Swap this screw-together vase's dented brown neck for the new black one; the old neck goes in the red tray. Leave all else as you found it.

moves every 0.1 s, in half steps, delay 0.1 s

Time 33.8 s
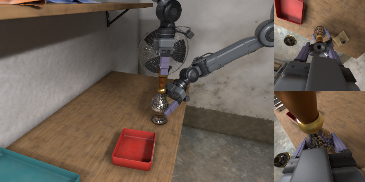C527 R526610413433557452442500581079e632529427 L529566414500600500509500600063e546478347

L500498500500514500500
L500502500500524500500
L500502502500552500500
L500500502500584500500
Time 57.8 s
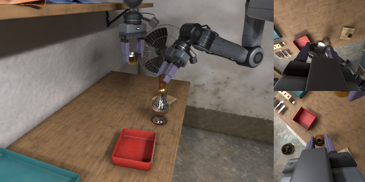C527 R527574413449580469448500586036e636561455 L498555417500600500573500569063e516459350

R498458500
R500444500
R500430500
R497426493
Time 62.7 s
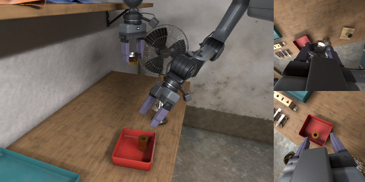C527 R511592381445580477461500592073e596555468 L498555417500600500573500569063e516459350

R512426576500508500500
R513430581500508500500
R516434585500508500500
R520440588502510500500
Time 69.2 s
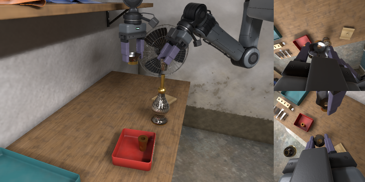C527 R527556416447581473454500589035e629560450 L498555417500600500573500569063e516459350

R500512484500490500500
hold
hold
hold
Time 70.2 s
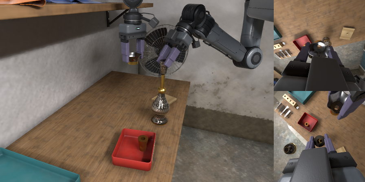C527 R527558413449580470449500586035e630560448 L498555417500600500573500569063e516459350

R500510500
R500510500
R500506500
R500502500
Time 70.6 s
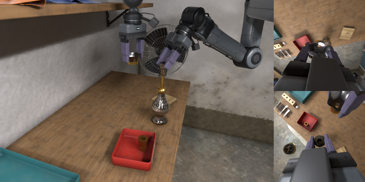C527 R527560413449580470449500586035e631560449 L498555417500600500573500569063e516459350

hold
hold
R500514500
R500528500
R500536502
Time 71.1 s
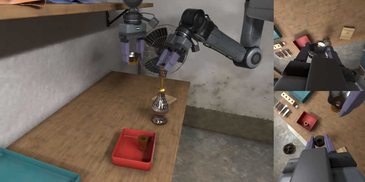C527 R527564413449580470449500586035e632560451 L498555417500600500573500569063e516459350

R500538500
R500538500
R500530500
R500524500
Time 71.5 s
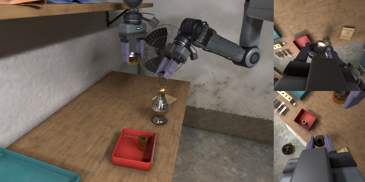C527 R527572413449580470449500586035e634561457 L498555417500600500573500569063e516459350

R500518500
hold
hold
hold
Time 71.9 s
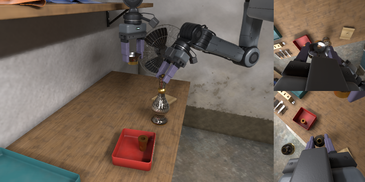C527 R527574413449580470449500586035e634561459 L498555417500600500573500569063e516459350

R500500500500500500540
R500500500500500500540
R500500500500500500540
R500500500500500500540
R500500500500500500540
R500500500500500500540
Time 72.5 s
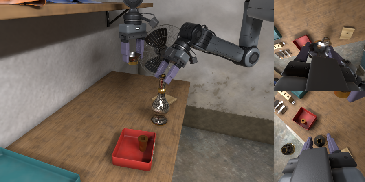C527 R527574413449580470449500586064e634561459 L498555417500600500573500569063e516459350

R500500500500500500530
hold
hold
hold
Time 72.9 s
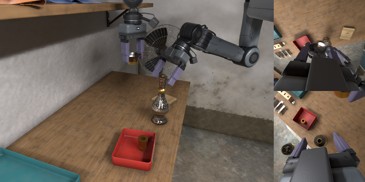C527 R527574413449580470449500586094e634561459 L498555417500600500573500569063e516459350

R503508503497500503500 L513500499
R509520506494500511500 L533502497
R518542510490500518500 L562502497
R523568515485502523500 L591500497
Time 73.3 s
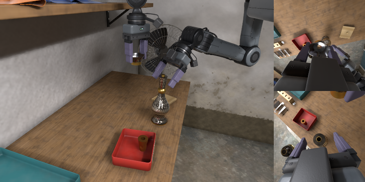C527 R529579414443575466449500586094e640561467 L506555416500600500573500569063e515459348

R520588513484504525500 L602506494e500500492
R509598504487504524500 L602516492e500504502
R495592497490504518500 L579526493
R482578490493504513500 L544536497
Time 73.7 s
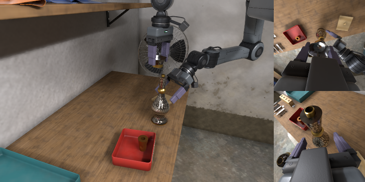C527 R531599415430561462452500587094e650558476 L527558415500600500573500569063e515461348

R476562487 L515532499
R476546487500502502500 L502514498
R481528492
hold
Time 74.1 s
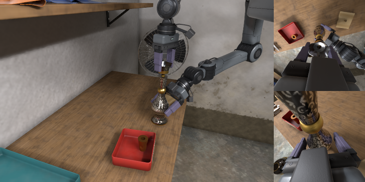C527 R526610413428558462453500588094e645559472 L529563414500600500573500569063e515464349

R500502500500500500500
hold
hold
R500500500500500500460
R500500500500500500460
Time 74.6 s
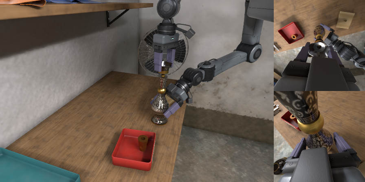C527 R526610413428558462453500588094e645559472 L529563415500600500573500569063e515464349

R500500500500500500460
hold
hold
R500500500500500500460
R500500500500500500490
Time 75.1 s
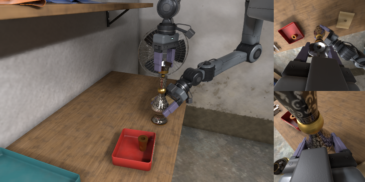C527 R526610413428558462453500588079e645559472 L529563415500600500573500569063e515464349

R500500500500500500490
R500500500500500500490 L500502500
L500508500
L500512500
L500510500
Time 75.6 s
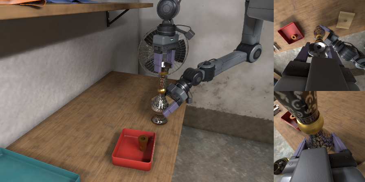C527 R526610413428558462453500588079e645559472 L529564415500600500573500569063e514465349

L500506500
L500504500
L500502500500508500500
L502502498500522500500
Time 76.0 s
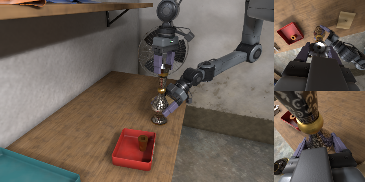C527 R526610413428558462453500588079e645559472 L528565415500600500574500567063e514466349

L502500498498546500500
L500500500498578500500e503480513
L500500502500598500500
L500500500500602500500e506472511
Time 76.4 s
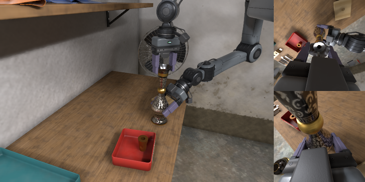C527 R526610413428558462453500588079e645559472 L529565414500600500598500519063e515462351

L500500502500604500500
L502500502500604500500
L502500500500604500500e506474510
L502500500500604498500
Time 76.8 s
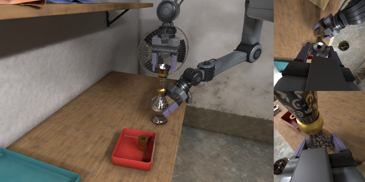C527 R526610413428558462453500588079e645559472 L529566415500600499582500443063e516457353

L500500500500604498500e508474512
L502500500500604498500
L502500500500604500500
L502500500500604500500e511472517
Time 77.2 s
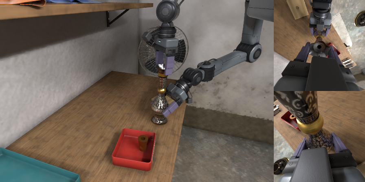C527 R526610413428558462453500588079e645559472 L529566415500600500517500401063e518452356

L500500500500604500500
L500500500500604500500
L502500500500602500500e513474517
L502500500500604500500
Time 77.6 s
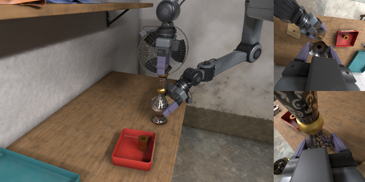C527 R526610413428558462453500588079e645559472 L529566415500600500441500419063e521446360

L500500500500604498500
L500500500500604498500e503492503
L502500500500604500500
L500500500500604498500e497504495
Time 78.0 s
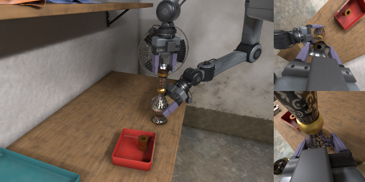C527 R526610413428558462453500588079e645559472 L529566415500600499401500486063e523443363

L500500500500604498500
L502500500500602498500e498502498
L500500500500602498500
L500500500500604498500e497504495
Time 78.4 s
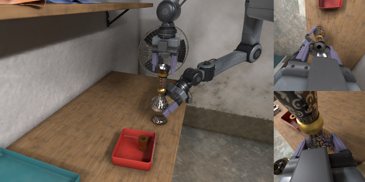C527 R526610413428558462453500588079e645559472 L529566415500600500420500560063e523443362

L500500500500604498500e497504495
L500500500498604498500
L500500500498580500500
L500500500500538500500
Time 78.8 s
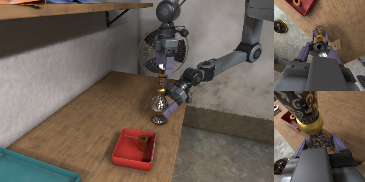C527 R526610413428558462453500588079e645559472 L529566415500600500481500598063e523441363

hold
hold
L500500500498496500513
L500500500500492500500
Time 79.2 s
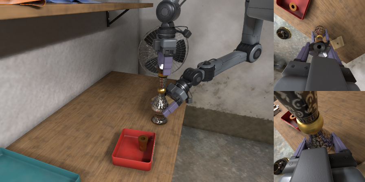C527 R526610413428558462453500588079e645559472 L529566415500600500484500599063e523441363

L500498500500484500500
L500498500498472500500
L500498500498440500500
L500498498500412500500
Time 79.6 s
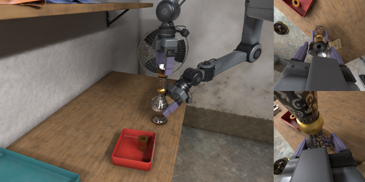C527 R526610413428558462453500588079e645559472 L529565415501600500458500591076e522443362

L500500498500400502500
L500502500500396500500e490520488
L500500500500396500500
L500500500500396500500
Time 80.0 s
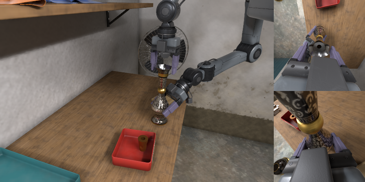C527 R526610413428558462453500588079e645559472 L529565415500600500406500535076e520448358

L500500500500396500500
L500500498498396500500
L500500500498398500500
L500500500500398502500e492522488
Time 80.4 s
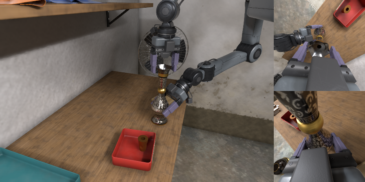C527 R526610413428558462453500588079e645559472 L529565415501600500410500457076e517454354

L502500500500396502500
L502500500500396500500
L500502500500396500500e494522490
L500502500500396500500
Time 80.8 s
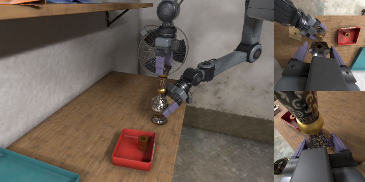C527 R526610413428558462453500588079e645559472 L529565415500600500467500405076e515460352

L500500500500396500500
L500500498500396500500e497520493
L498500500500396500500
L500500500498398500500
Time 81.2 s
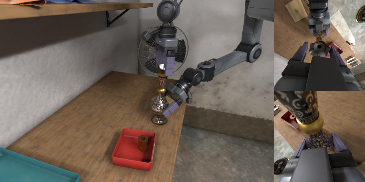C527 R526610413428558462453500588079e645559472 L529565415500600500545500411076e514465350

L500500500498398500500e497514495
L500500500500396500500e502494502
L500500500500396502500
L500500498500396500500e500506500
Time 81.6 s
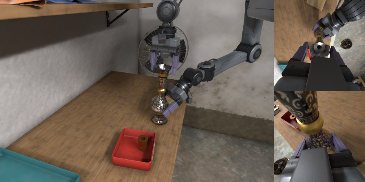C527 R526610413428558462453500588079e645559472 L529565415500600500595500470076e514466350

L500500498500396500500e502492502
L498500500500396500500
L500500500500396500500e498514498
L500500500500404500500
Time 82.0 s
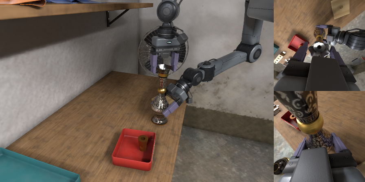C527 R526610413428558462453500588079e645559472 L529565415500600500588500548076e514467349

L500500500500442500500
L500502498500480500500
hold
hold
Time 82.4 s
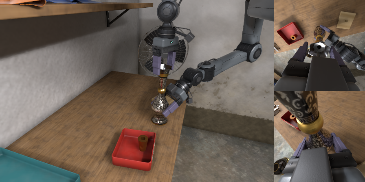C527 R526610413428558462453500588079e645559472 L529566415500600500572500569076e514469348

L500498500500504500460
L500498500500508500460
L500500500500516500460
L500502500500528500500
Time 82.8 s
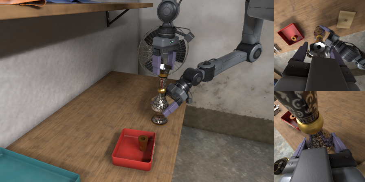C527 R526610413428558462453500588079e645559472 L529565415500600500577500564064e514469348

L500500500500558500460e503484507
L500502500500588500490
L500502500500602500490
L500502500500604500490e505476513
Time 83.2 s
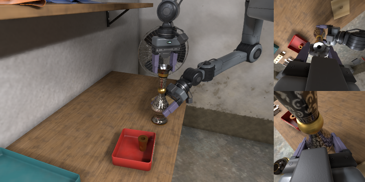C527 R526610413428558462453500588079e645559472 L529565415500600500600500510063e514465350

L500502500500604500500
L500502500500604500500
L500502500500604500500
L498502500500604500500e506474511
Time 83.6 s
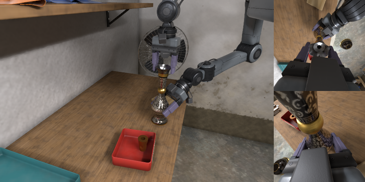C527 R526610413428558462453500588079e645559472 L529565415500600500576500435063e515460352

L498502500500604500500
L498502500500604500500
L500502500500604500500e509476516
L500502500500604500500
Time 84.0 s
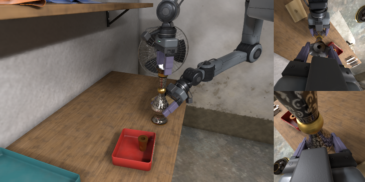C527 R526610413428558462453500588079e645559472 L529566415501600500507500400063e517454354

L500502500500604500500
L498502500500602500500e510474519
L498502500500602500500
L500502502500604500500
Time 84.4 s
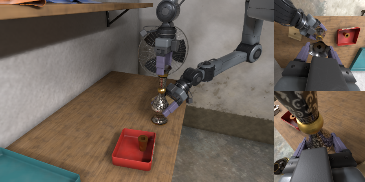C527 R526610413428558462453500588079e645559472 L529566414501600500434500425063e519449358

L500502502502604500500
L500502502502604500500e514474519
L500502502500604500500
L500502502500604500500e504494509
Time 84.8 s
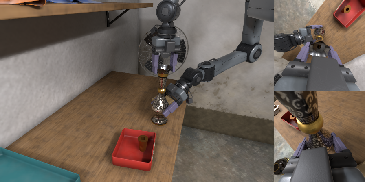C527 R526610413428558462453500588079e645559472 L529566414500600500400500495063e522443362

L500502502500604500500
L500502502500604498500e497506497
L500502502500604498500
L502502500500604498500e500502502
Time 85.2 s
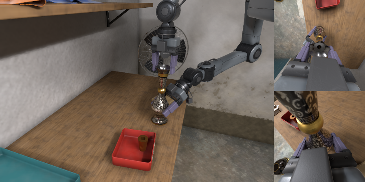C527 R526610413428558462453500588079e645559472 L529566415500600500427500568063e522443362

L502502500500604500500e498502500
L500502500500596498500
L500502502500560498500
hold
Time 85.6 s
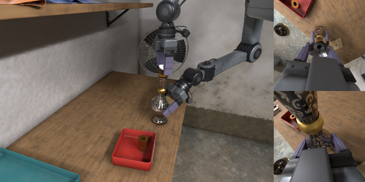C527 R526610413428558462453500588079e645559472 L529566415500600500484500599063e523442362

hold
hold
L500500500500500500500
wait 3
L500500500500496500513
L500502500500492500500
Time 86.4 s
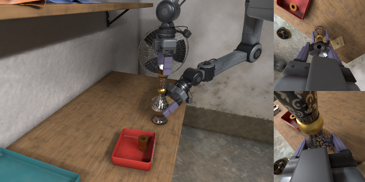C527 R526610413428558462453500588079e645559472 L529566415500600500485500599063e523442362

L500500500500484500500
L500500500500472500500
L500500502500440500500
L500500500498410500500
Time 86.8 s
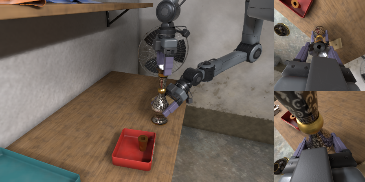C527 R526610413428558462453500588079e645559472 L529566415500600500466500594076e521444361

L500500498498400500500
L500500500500396502500e489522485
L500500500500396502500
L500500500500396500500
